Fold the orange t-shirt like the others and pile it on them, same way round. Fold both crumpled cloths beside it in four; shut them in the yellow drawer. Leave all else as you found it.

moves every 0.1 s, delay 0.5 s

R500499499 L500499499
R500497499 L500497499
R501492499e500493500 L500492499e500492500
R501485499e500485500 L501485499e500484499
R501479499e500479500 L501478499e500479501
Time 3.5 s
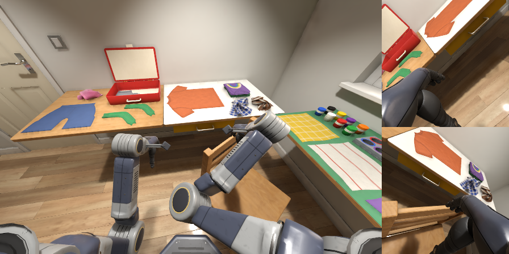C543 R547611341500600500501500600096t515488623i521606624m504606625r487607622l472604602e497601278 L455627338500600500499500400096t515512623i521394624m504394625r487393622l472396602e446635264 E501543

R500474499e500477503 L500474499e500478505
R500474499e500477503 L500474499e500478505
R500478499e500479501 L500478499e500479502
R500480499e500481500 L500480499e500480500
R501481499e501481500 L500481499e500480499
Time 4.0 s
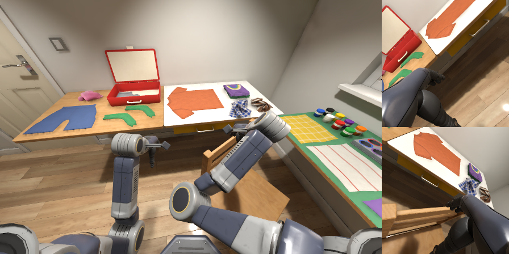C543 R547611341500600500501500600096t515488623i521606624m504606625r487607622l472604602e497600278 L455626338500600500499500400096t515512623i521394624m504394625r487393622l472396602e446635264 E501543

R501480499e500480500 L501480499e500480500
R500480499e500480500 L501479499e500480500
R500479499e500480500 L500479499e500480500
R500480499e500480500 L500480499e500480500
R501483499e500482499 L500483499e500481497
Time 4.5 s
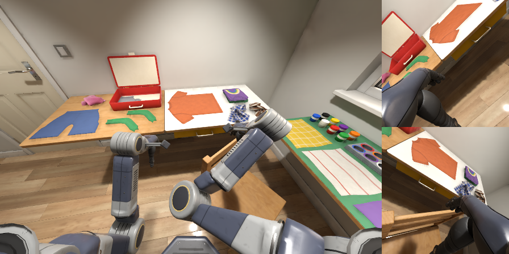C543 R547609341500600500501500600096t515488623i521606624m504606625r487607622l472604602e497601279 L455625338500600500499500400096t515512623i521394624m504394625r487393622l472396602e446635266 E501543

R500489499e501487497 L501489499e500485494
hold
hold
R501500499
hold
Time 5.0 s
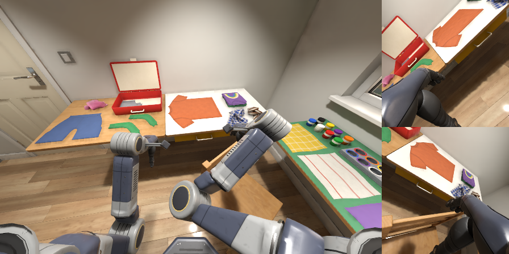C543 R547610341500600500501500600096t515488623i521606624m504606625r487607622l472604602e497600279 L455625338500600500499500400096t515512623i521394624m504394625r487393622l472396602e446634266 E501543

hold
L500499499 E504500
E520500
E547500
E578500
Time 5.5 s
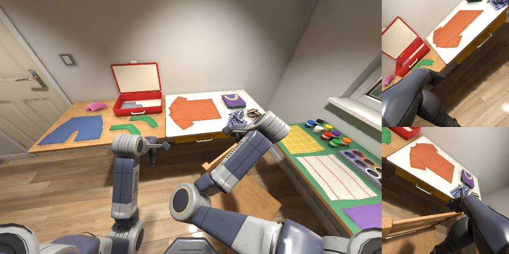C543 R547611341500600500501500600096t515488623i521606624m504606625r487607622l472604602e497601278 L455627338500600500499500400096t515512623i521394624m504394625r487393622l472396602e446635264 E501543

E608500
E633501
E650501
E657501
E656500
E646500
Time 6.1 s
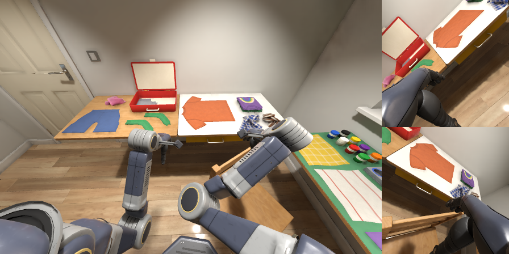C543 R564611331500600500518500598096t515488623i521606624m504606625r487607622l472604602e505601278 L474627343500600500483500402096t515512623i521394624m504394625r487393622l472396602e452635272 E510543

E627500
E600501
E568501
hold
hold
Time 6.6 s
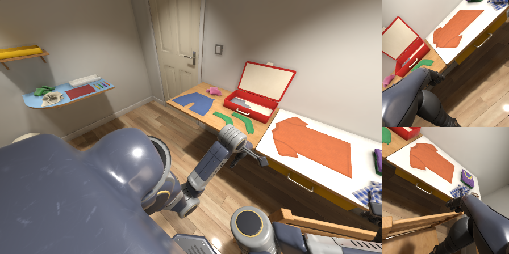C543 R617611253500600500582500557096t515488623i521606624m504606625r487607622l472604602e537601258 L562627327500600500418500443096t515512623i521394624m504394625r487393622l472396602e496635291 E555543

hold
hold
hold
hold
hold
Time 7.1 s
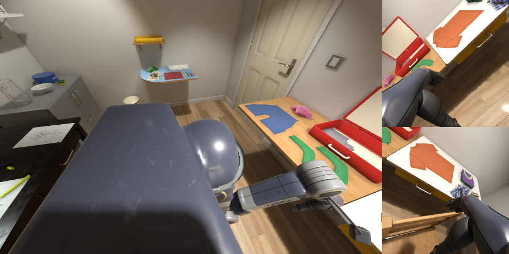C543 R613611191500600500600500509096t515488623i521606624m504606625r487607622l472604602e546601234 L602627282500600500400500491096t515512623i521394624m504394625r487393622l472396602e527635284 E585543

E495500
E477503
E450506
E419511
E390514
E366518
E350520
E343521
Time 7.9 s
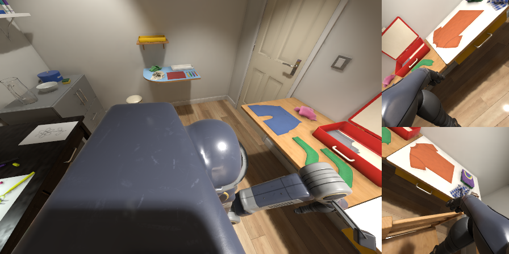C543 R613611192500600500600500510096t515488623i521606624m504606625r487607622l472604602e546601235 L601627283500600500400500490096t515512623i521394624m504394625r487393622l472396602e526635284 E584543

E344521
E355519
E374517
E401513
E433509
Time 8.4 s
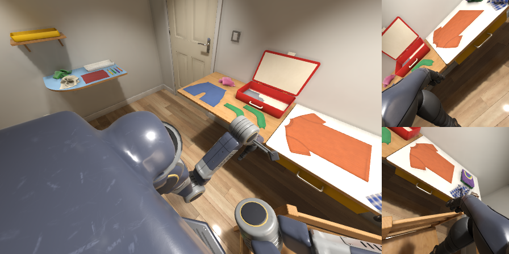C547 R617610253500600500582500557096t515488623i521606624m504606625r487607622l472604602e537599258 L562625327500600500418500443096t515512623i521394624m504394625r487393622l472396602e496633292 E555547

hold
hold
hold
hold
hold
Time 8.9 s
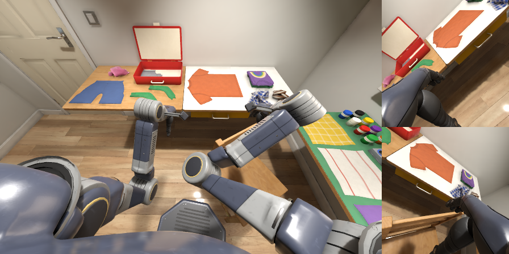C554 R560608336500600500513500599096t515488623i521606624m504606625r487607622l472604602e503597280 L468623344500600500487500401096t515512623i521394624m504394625r487393622l472396602e450631272 E507553

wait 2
R500499500
R501497503501499500500
R501494510503497499500e506501507
R501491518505495499500e511503511
R502488525506493498500e516504516
R503486531507491497500e521504520
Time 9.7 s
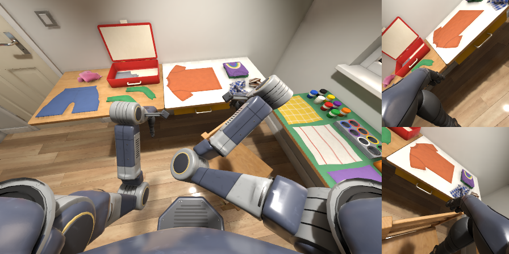C555 R546607343500600500500500600096t515488623i521606624m504606625r487607622l472604602e497597281 L454623340500600500500500400096t515512623i521394624m504394625r487393622l472396602e446631266 E500554

R504485535507489496500e526505522
R505486536507487496500e531505523
R506489536506486496500e536506522
R507493534504486496500e540507521
R510499531503485496500e543507519
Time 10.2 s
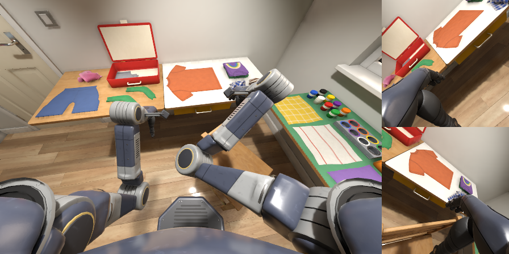C555 R546603352502600506493494600096t515488623i521606624m504606625r487607622l472604602e501598286 L454623340500600500500500400096t515512623i521394624m504394625r487393622l472396602e446631266 E500554

R513507527501485496500e545507515
R516514522498487497500e547507511
R518520515496488499500e546507507
R520525509495489501500e544506504
R522528505494491502500e542505500
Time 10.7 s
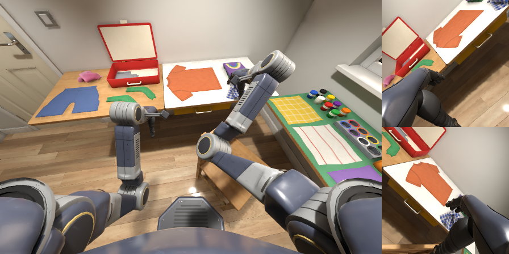C555 R549597370507598517471486595096t515488623i521606624m504606625r487607622l472604602e519600298 L454623340500600500500500400096t515512623i521394624m504394625r487393622l472396602e446631266 E500554

R522528500493493502500e538504498
R521526496493495503500e532504496
R518523495494497503500e527503495
R515519494496498503500e521502495
R511514494497499502500e514502496
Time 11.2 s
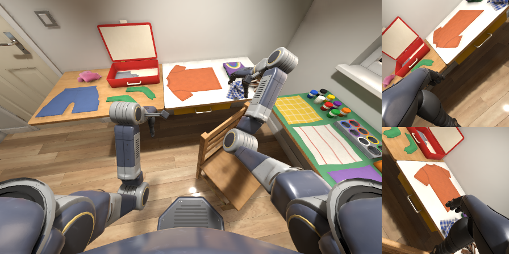C555 R558606383507599513446493584096t515488623i521606624m504606625r487607622l472604602e543604303 L454623340500600500500500400096t515512623i521394624m504394625r487393622l472396602e446631266 E500554

R505507496498499501500e508500499
hold
R500499499
hold
hold
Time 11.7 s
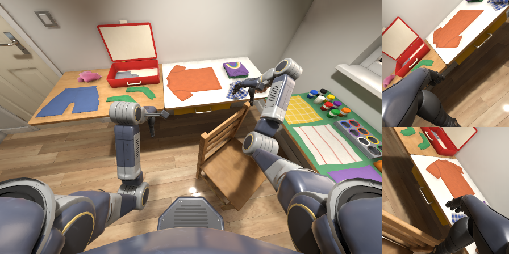C555 R568620381501600502439499579096t515488623i521606624m504606625r487607622l472604602e560606301 L454623340500600500500500400096t515512623i521394624m504394625r487393622l472396602e445631266 E500554

R499499499
hold
R498498499
R498498498
hold
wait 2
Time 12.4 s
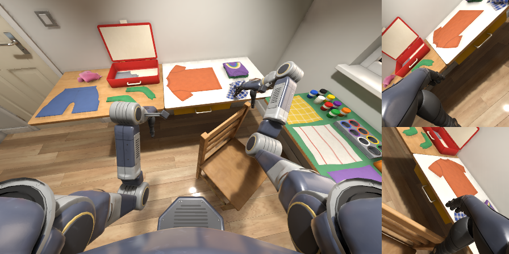C555 R570622381500600500438500578096t515488623i521606624m504606625r487607622l472604602e562606300 L454623340500600500500500400096t515512623i521394624m504394625r487393622l472396602e445631266 E500554

R500501499 L519502502501495497500
R500504499 L537504505502491494500
R500505499500500501500 L545504505503490493500
R500505499 L545504505503489493500
R500505499 L544505506503489493500
R500505499 L544505506503489493500
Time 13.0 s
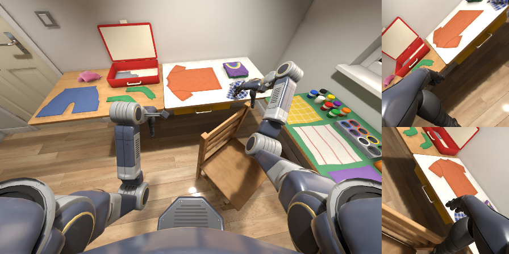C555 R569622380500600500438500578096t515488623i521606624m504606625r487607622l472604602e562606300 L454623340500600500500500400096t515512623i521394624m504394625r487393622l472396602e446631266 E500554

R499505499 L544505505502489493500
R499505499 L544505505502490493500
R500505499 L544505506503490493500
R500505498 L544504506503489492500
R499505498 L544504505503489492500
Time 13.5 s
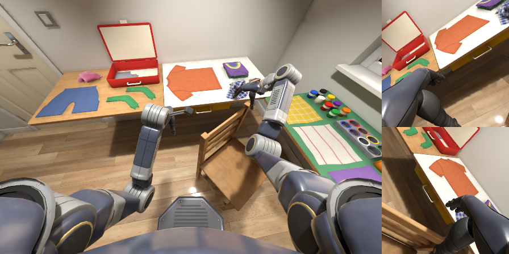C555 R569625380500600500438500578096t515488623i521606624m504606625r487607622l472604602e561607300 L477625344512599505519503402096t515512623i521394624m504394625r487393622l472396602e450630266 E500554

R499504499 L543505505503489493500
R499504499 L543505505503489493500
R500505499 L544504505502489493500
R499505499 L544504505502490493500
R499504499 L540504505503490493500
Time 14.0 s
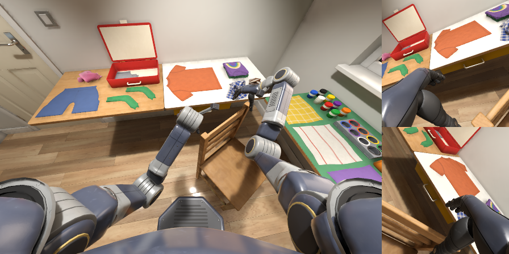C555 R570628380500600500438500578096t515488623i521606624m504606625r487607622l472604602e561608298 L503628347522597513539504408096t515512623i521394624m504394625r487393622l472396602e458628270 E500554

R499502499 L524503502502494495500
L507500500
hold
hold
hold
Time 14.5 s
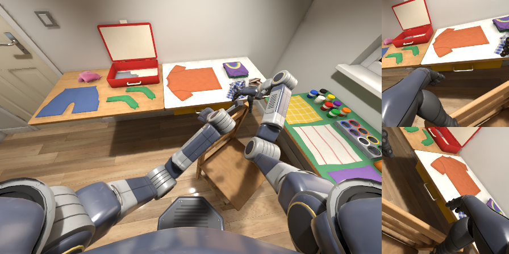C555 R570631380500600500438500578096t515488623i521606624m504606625r487607622l472604602e561609298 L527631351531592523557501418096t515512623i521394624m504394625r487393622l472396602e471621276 E500554

hold
R500499499
L498499498
hold
hold
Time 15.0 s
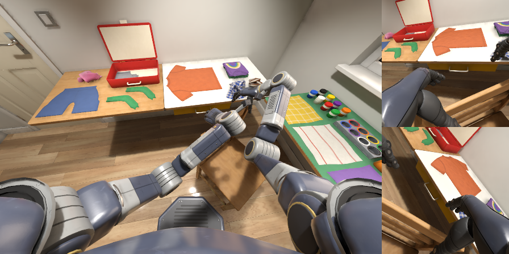C555 R569632380500600500438500578096t515488623i521606624m504606625r487607622l472604602e561610297 L534632352533591526562500421096t515512623i521394624m504394625r487393622l472396602e475619276 E500554

hold
R500510499 L499510500499500502500
R500522499 L500521500497500504500
R500527499 L500525499497500504500
R499527499 L500525499497500504500
